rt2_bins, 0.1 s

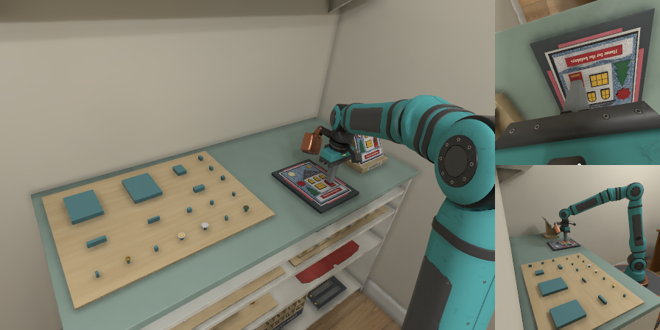R 416 -542 818, 0 0 -100, 39 92 0, 0. Camera 247 365 1417, 40 -73 -55, -85 -52 8

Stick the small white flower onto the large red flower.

0 134 139 132 128 128 122 181
